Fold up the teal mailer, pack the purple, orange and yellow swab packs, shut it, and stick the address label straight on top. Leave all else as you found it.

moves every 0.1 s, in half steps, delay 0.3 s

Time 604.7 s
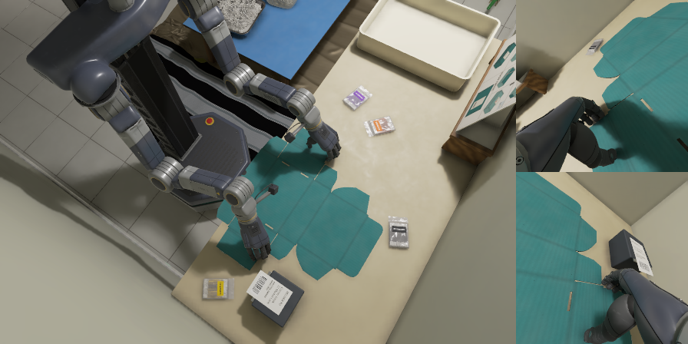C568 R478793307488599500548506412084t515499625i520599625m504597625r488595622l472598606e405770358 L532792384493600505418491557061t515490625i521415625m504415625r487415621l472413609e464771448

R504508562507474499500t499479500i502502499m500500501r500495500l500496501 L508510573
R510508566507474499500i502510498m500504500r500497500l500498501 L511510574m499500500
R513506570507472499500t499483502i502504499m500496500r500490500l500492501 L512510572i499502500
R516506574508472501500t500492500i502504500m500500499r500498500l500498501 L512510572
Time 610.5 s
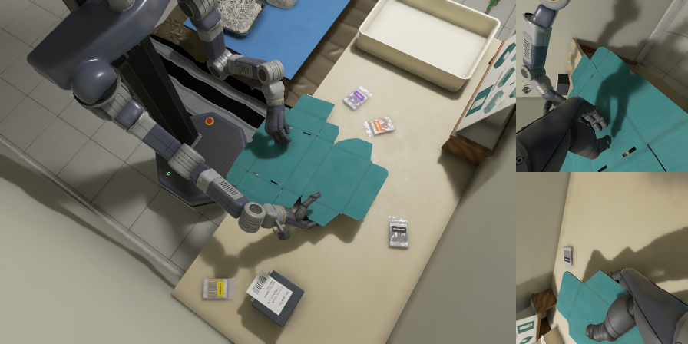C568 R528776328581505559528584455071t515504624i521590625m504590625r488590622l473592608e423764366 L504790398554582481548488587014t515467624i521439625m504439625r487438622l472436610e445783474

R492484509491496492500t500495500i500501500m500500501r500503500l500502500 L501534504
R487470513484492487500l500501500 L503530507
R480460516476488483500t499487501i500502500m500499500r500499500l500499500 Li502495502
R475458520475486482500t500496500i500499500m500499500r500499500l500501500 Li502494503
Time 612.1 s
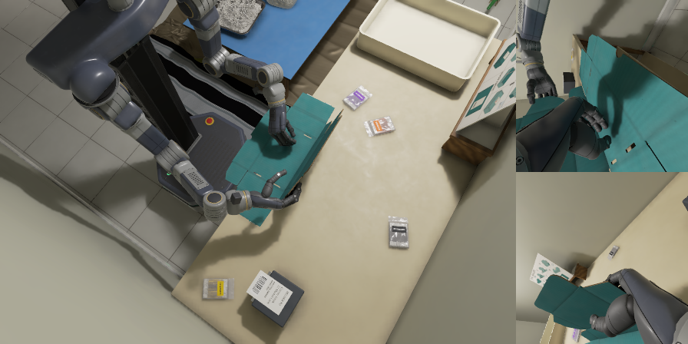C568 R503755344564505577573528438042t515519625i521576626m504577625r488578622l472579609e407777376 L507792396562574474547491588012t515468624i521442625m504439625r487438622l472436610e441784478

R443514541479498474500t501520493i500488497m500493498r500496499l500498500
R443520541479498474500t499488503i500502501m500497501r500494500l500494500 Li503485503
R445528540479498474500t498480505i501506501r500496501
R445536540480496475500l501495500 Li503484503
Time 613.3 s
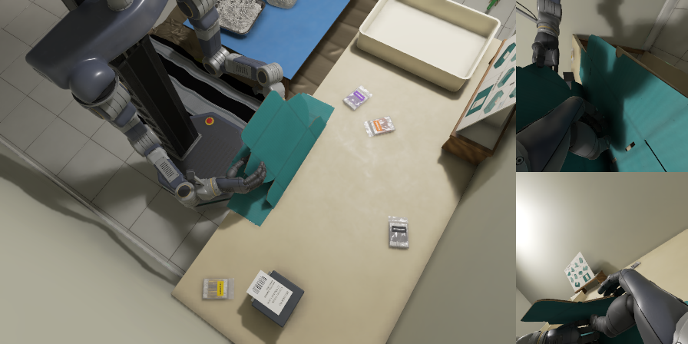C568 R480760359563505578577480439039t515520624i521574625m504574626r487575622l474575609e378784395 L507792396562574475547491588013t515468624i521440625m504439625r487438622l472436610e441784478

R528496420480496519500l499500500
R508504434472494523500l500501500 Ll500500501
R500510449471494524500
R496512457469494525500 Li504481504
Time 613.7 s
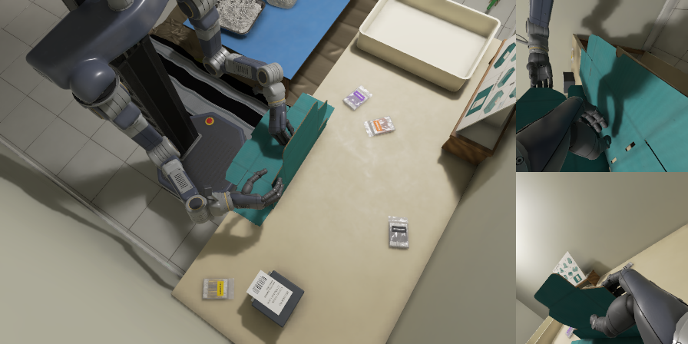C568 R491755343561512578579491440040t515520624i521575625m504575626r487575622l473576609e398781382 L507792396562574475547491588013t515468624i521440625m504439625r487438622l472436609e441784478

R497514461469492525500
R498518466471492524500
R497522471471492524500 Li504480503
R498528478469492525500
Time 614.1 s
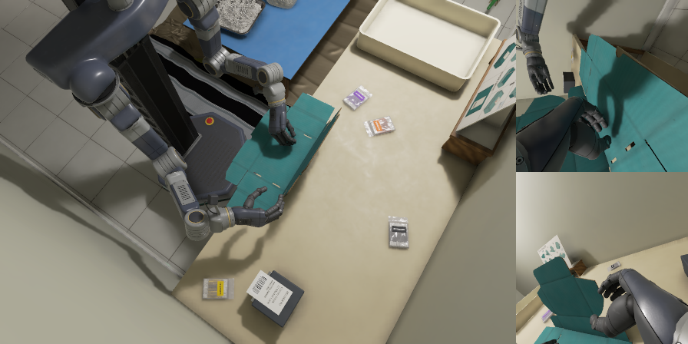C568 R490758331552539576584493446040t515520624i521574625m504575626r488575622l473576609e406775369 L507792396562574475547491588013t515468624i521440625m504439625r487438622l472436610e441784478

R499532483469494525500
R500538490470494524500 Li504480504
R499542493471492524500
R499544496471492524500
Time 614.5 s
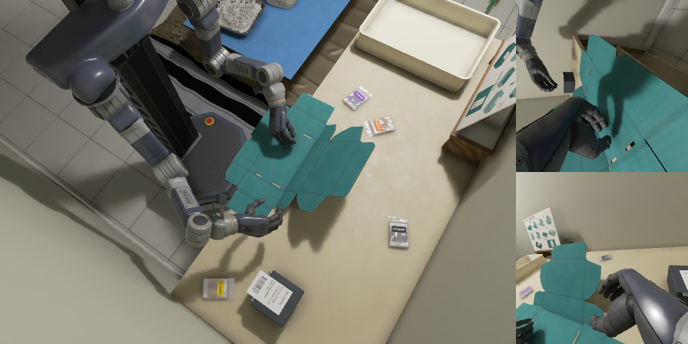C568 R489764325538564567588497452040t515520624i521574625m504575626r488575622l473577609e409769360 L507792396562574475547491588013t515468624i521440625m504439625r487438622l472436610e441784478

R500544497471492524500 Li504479503
R500546497470492524500
R500544497472494526500
R502534499478496518500
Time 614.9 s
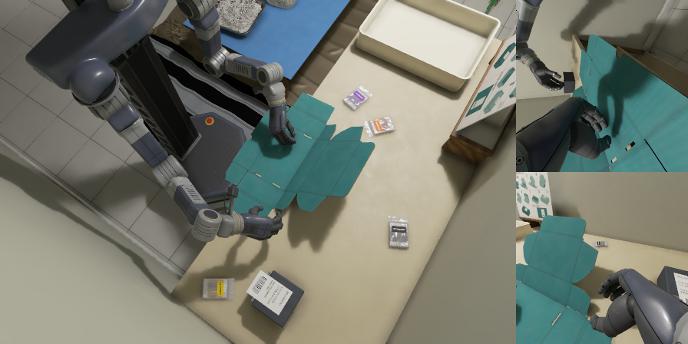C568 R488773322522582552590503457040t515520624i521574625m504575626r488575622l473577609e410768358 L507791396562574475547491588013t515468624i521440625m504439625r487438622l472436610e441784478

R502522499486496511500 Li504478503
hold
R501504502
hold
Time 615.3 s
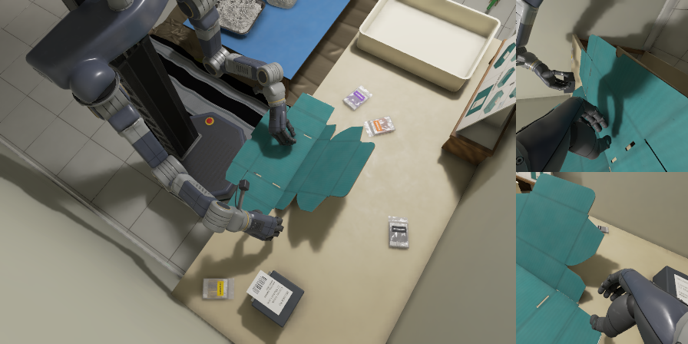C568 R487781321506593537591510460040t515520624i521574625m504575626r487575622l473577609e410767357 L507792396562574475547491588013t515468624i521440625m504439625r487438622l472436610e441784478

hold
hold
Li504478503
R503504500
R504506499 Li504477503
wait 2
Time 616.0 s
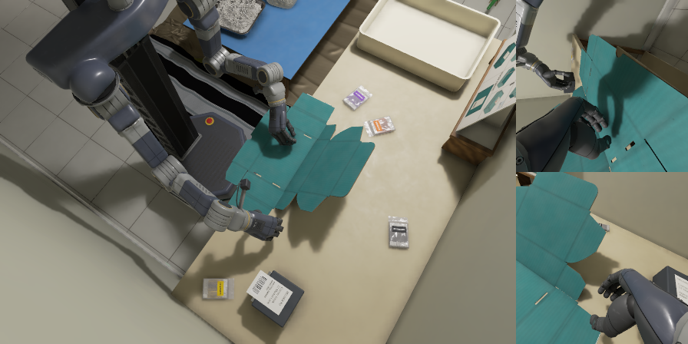C568 R487782321505593536591510461040t515520624i521574625m504575626r487575622l473577609e410767357 L507791396562574475547491588013t515468624i521439625m504439625r487438622l472436610e441784477

R503502503
hold
R511514507497498503500
R527536517493496508500
R538540531493496511500
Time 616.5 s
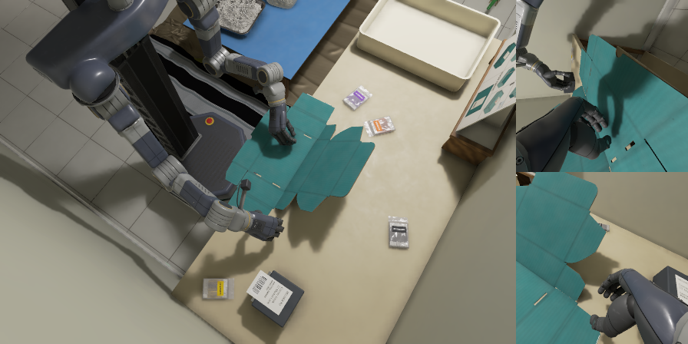C568 R487782321505593536591510461040t515520624i521574625m504575626r487575622l473577609e410767357 L507791396562574475547491588013t515468624i521439625m504439625r487438622l472436610e441784478

R542522546495498507500 Li504477503
R523498554493502501500
R489478550488504494500 Li504476503
R468468552484506493500
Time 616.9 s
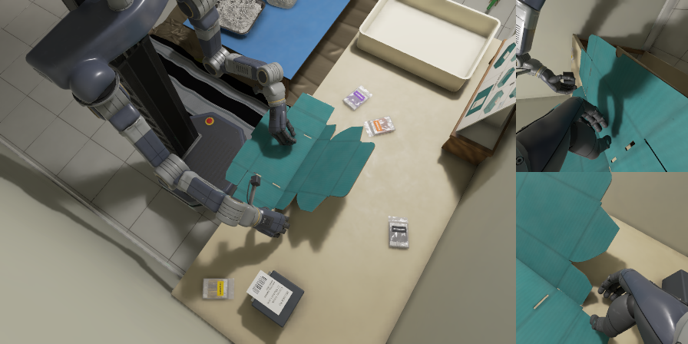C568 R492788325499595532592514462040t515520624i521574625m504575626r487575622l473577609e412767358 L507791396562574475547491588013t515468624i521439625m504439625r487438622l472436610e441784478

R465468559482508491500
R479474569481508492500
R496482575479508494500
R515494575481508495500
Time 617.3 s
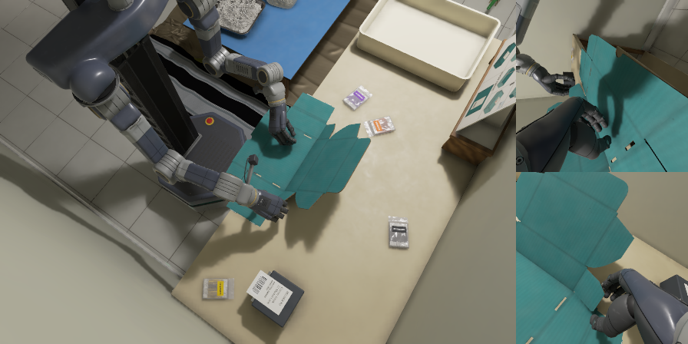C568 R490783336504597523590506458040t515520624i521575625m504575626r488575622l473577609e408772365 L507791396562574475547491588013t515468624i521439625m504439625r487438622l472436610e441784477

R530506571482510497500
R540520562480510498500i500499500
R548534553479510496500
R552544542479510496500
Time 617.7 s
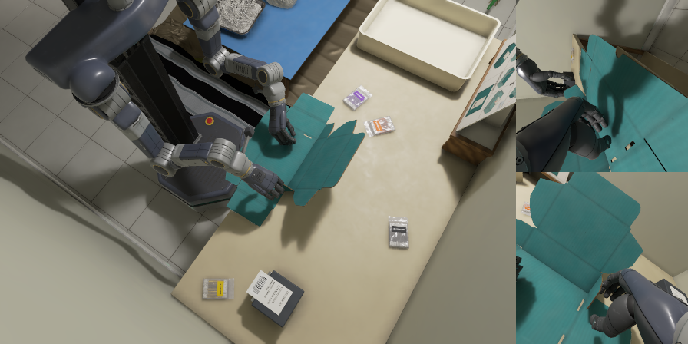C568 R490779351511599507587494451040t515520624i521575625m504575626r488575622l473577609e403777373 L508791397562574475547491588014t515468624i521439625m504439625r487438622l472436610e441784477

R552552530478512495500
R542544517483508495500
R520524509492504499500
R489492493i501501501
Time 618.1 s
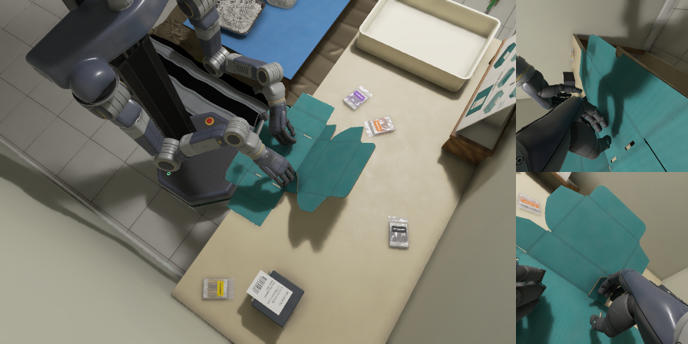C568 R500786360513599490583484446040t515520624i521574625m504575626r488575622l473577609e404778378 L508791397562574475547491588014t515468624i521439625m504439625r487438622l472436610e441784477

R455462477
R435448455 L500524503
R431456435 L500514503
R436474436500496497500 L503504497509500511500
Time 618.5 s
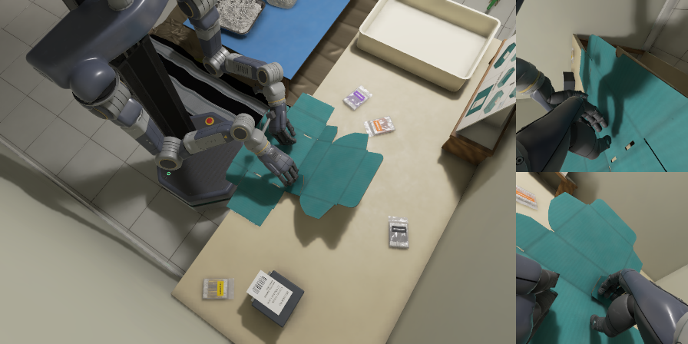C568 R501787360514598484581479445040t515520624i521574626m504575626r488575622l473577609e405778380 L508791397562574475547491588014t515468624i521439625m504439625r487438622l472436610e441784477

R439490460501488492500 L508500494515500521500
R439502488500478487500i500500499 L513500494521500529500i503486501
R439508516499472483500 L516502495524500532500i502493500
R440510531499470480500 L516504495524498532500i501498500
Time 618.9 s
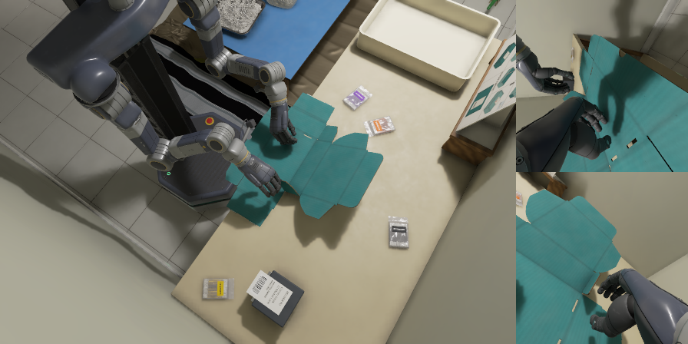C568 R486779348517597485581478447040t515520624i521574626m504575626r487575622l473577609e397781380 L508790396558578478547490588019t515468624i522428628m504439625r487438622l472436610e444784476

R443512538500468477500 L517504496522498534500i499502500
R446510539500468477500 L519504495522498534500i498506499
R449508542499468480500 L521504494524498532500i498510499e556458442
R453508546499468480500 L516506497522498531500i498511498
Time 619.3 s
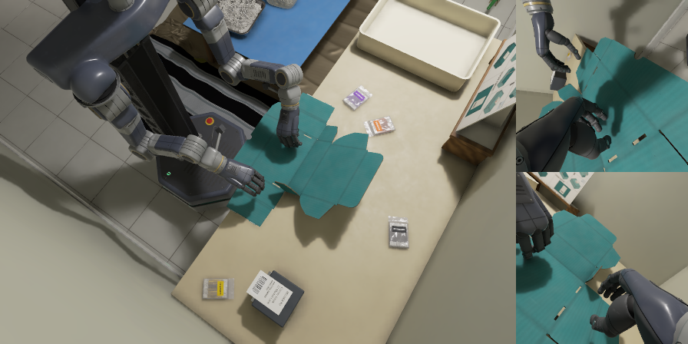C568 R474780351533594490587466465040t515520624i522574625m504575626r488575622l473577609e379784391 L511790395538592491550488586022t515468624i524422628m504439625r487438622l472436610e458780465

R456508551501468479500 L506512501517500527500i499510498
R459508554501468479500 L498518507512500521500
R463508553500468477500 L489524512507500512500i500505499
R472516551498466478500e494488531 L489526512
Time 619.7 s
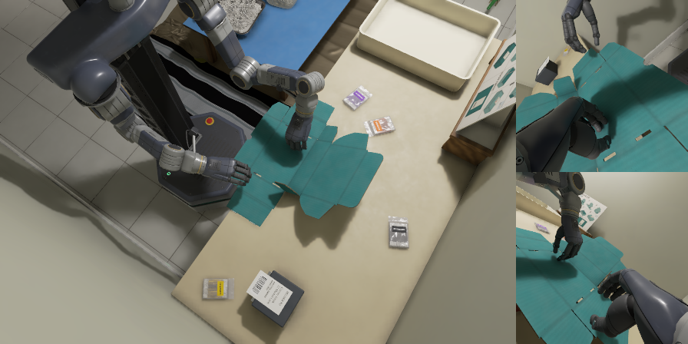C568 R463782360549587499586452486040t515520624i522574625m504575626r488575622l473577609e365781409 L514791394515599507552486584017t515468624i521433627m504439625r487438622l472436610e470772455

R479524548499466480500 L493524511504500502500
R488532546501466479500 Lm500498501
R498542542501466479500 Li501496502
R506548539501468479500 L497522513m500497502
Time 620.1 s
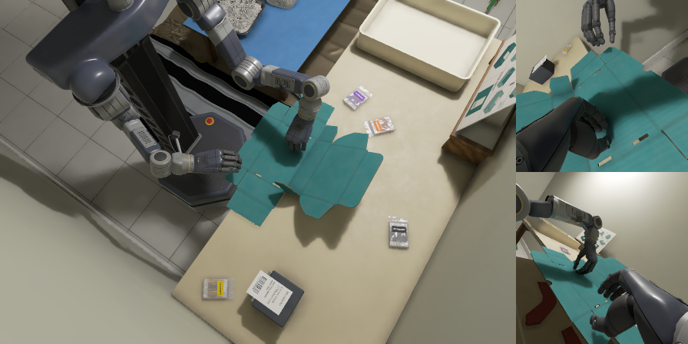C568 R456783371561578512578438506040t515520624i522574625m504575626r488575622l473577609e358776419 L512793394508599510553487584011t515468624i521442624m504440624r487438622l472436610e472770453

R512552537499470480500 Li501494503
R524538532499478486500 Lm500497502
R538514528499488493500 Li501493503m500496502
R549498525 Li501492503
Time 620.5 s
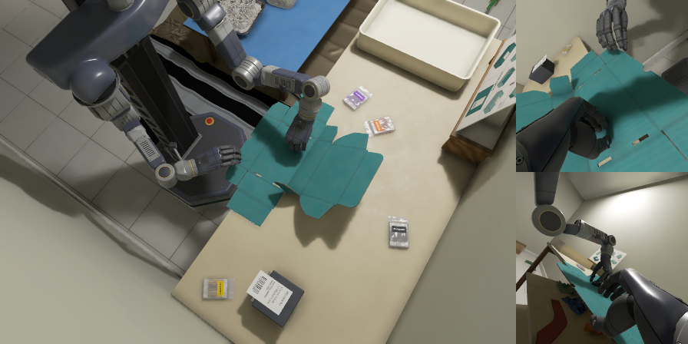C568 R456792380568567528564426523040t515520624i522574625m504575626r488575622l473577609e359776418 L512792394507599510553487584011t515468624i521442624m504440624r487438622l472436610e472770453

R552492522
R541478518498502504500 Li501491502
R523456510496502508500
R518440500493500511500 Li502490502
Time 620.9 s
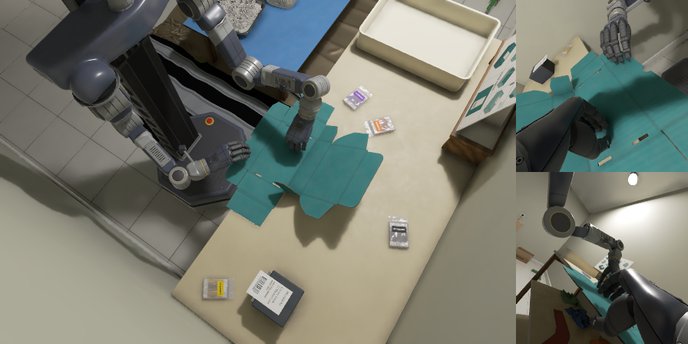C568 R464794386569564534557423528040t515519624i522574625m504575626r488575622l473577609e361779413 L512792394507599510553487584012t515468624i521442625m504439625r487438622l472436610e472770453

R526438494493500513500t499504500 Li502489502
R537446485493500513500t499505500 Lm500496502
R545458479493500513500t499506500 Li502488503
R551470474493500513500t498507499
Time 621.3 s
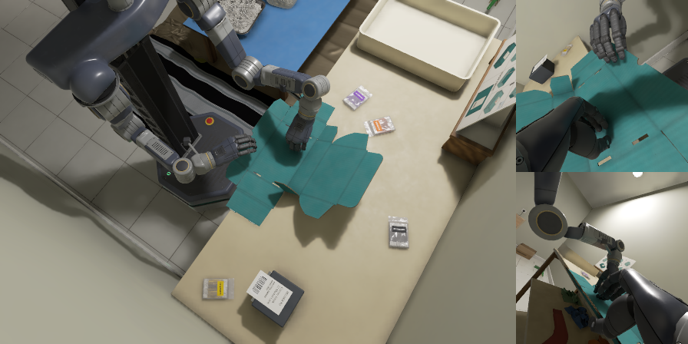C568 R469785387565569531562428530044t516516625i522574625m504575626r488575622l473577609e363780409 L512792395507599510553487584012t515468624i521442625m504439625r487438622l472436610e472770453

R557484472493500513500t497509499 Li501488503
R559498471493500513500t496511499
R556514470493500513500t495512498 Li501487503
R544518478493500511500t494511498
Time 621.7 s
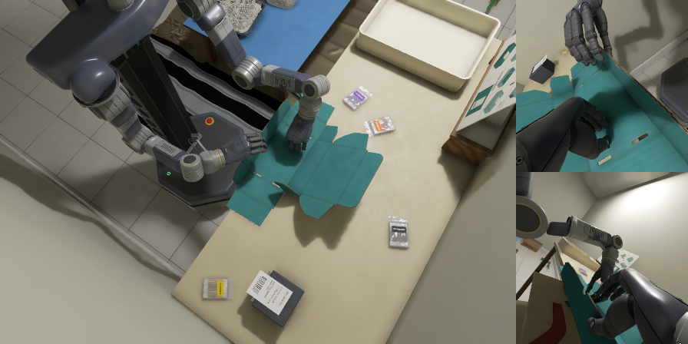C568 R479777382558577528569436533046t518514625i522574625m504575626r488575622l473577609e373783398 L512792395507599510553487584013t515468624i521441625m504438625r487438622l472436610e472770453

R522512490
R485504510501500494500t494504499 Li501486503
R440494534507500484500t495501500 Lm499498502
R410496532509500480500t497498501
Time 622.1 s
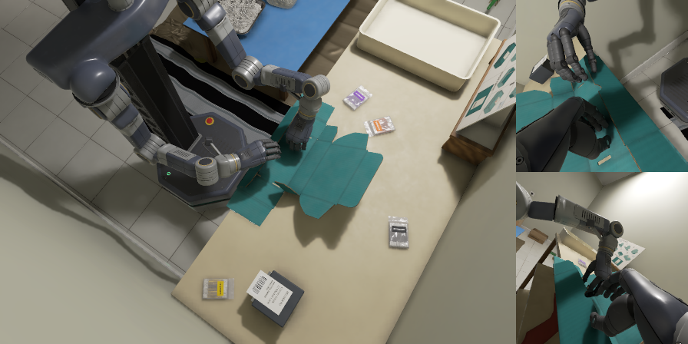C568 R488779376550583525575444536036t516524624i522574625m504575626r487575622l473577609e385783387 L512792395507599510553487584013t515467624i521441625m504438625r487438622l472436610e472770453

R400506507507500484500t499496501 Li501485503
R406514473506496488500t500495501
R417514446504486492500t503495501 Li501485504
R436512436502474499500 Lm501498503
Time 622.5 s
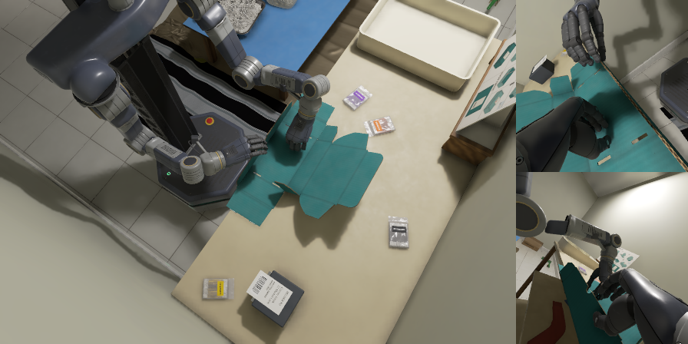C568 R475778381559575528568434533034t512525624i522574625m504575626r488575622l473577609e374784397 L512792395507599510553487584013t515467624i521440625m503438625r487438622l472436610e472770453

R454508440500466503500 Li502484503
R467506444498462504500t501499500 Lm501498502
R472506446498460504500
R480506450498466504500 Li501484503
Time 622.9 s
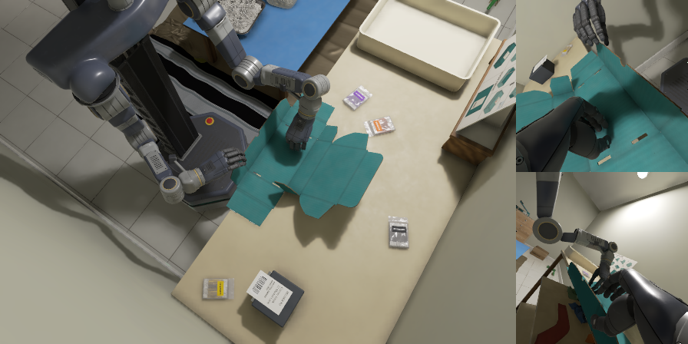C568 R458780370558572537561431539039t514520625i522574625m504575626r488575622l473577609e374783400 L512792395507599510553487584013t515467624i521440626m504438626r487438622l472436610e472770453

R494508458498476501500e534488428
R504508473498488501500e514490447 Li500484503m500498501
R504506489 Li500483503
hold
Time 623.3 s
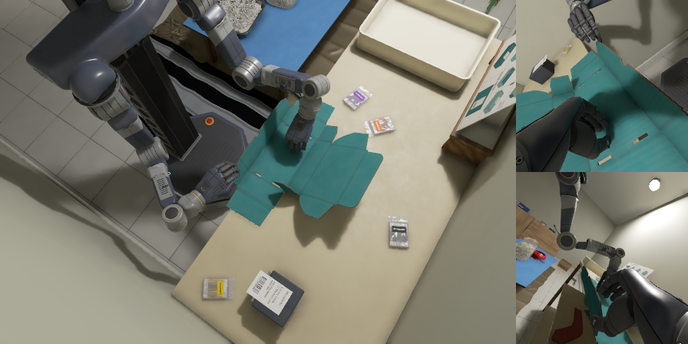C568 R453781358546574550550432554040t515520625i522574625m504575626r488575622l473577609e387783383 L512792395507599510553487584013t515467624i521439625m504439626r487438622l472436610e472770453

hold
hold
R519500526
R537498545
R551490528 Li501483503
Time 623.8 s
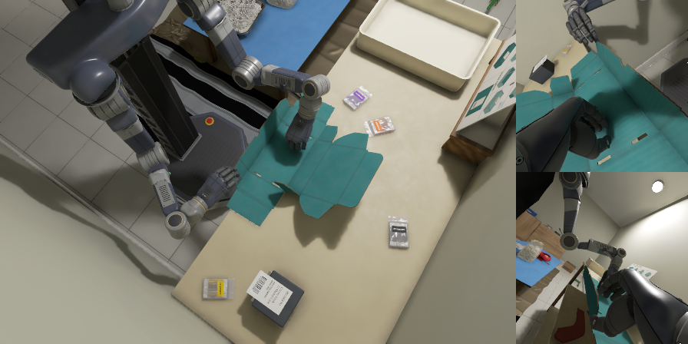C568 R453782356544574551548433556040t515520625i522574625m504575626r488575622l473577609e388782378 L512792395507599510553487584014t515467624i521439625m504438626r487438622l472436610e472770453

R561482499
R575480491
R582484503 Li502483502
R577490528 Lm499498500
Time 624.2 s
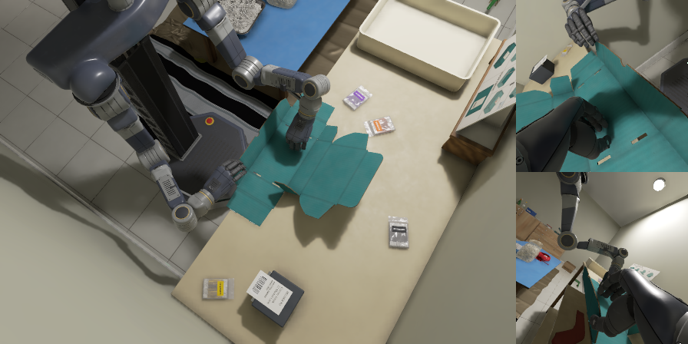C568 R460780361544574551548433556040t515519625i522574625m504575626r488575622l473577609e389782379 L512792395507599510553487584014t515467624i521439625m504438626r487438622l472436610e472770453

R566498552
R545512569t499501499 Li502483503
R523524579
R500536580
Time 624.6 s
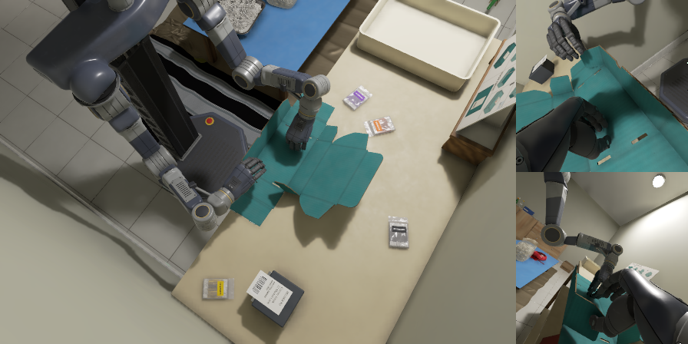C568 R476777362543574551548433556041t516519625i522574625m504575626r488575622l473577609e396779373 L512792395507599511553487584014t515467624i521439625m504439625r487438622l472436610e472770453

R487542573t500501500 Lm500498501
R487528544 Li501483504
R496508508
R507482464
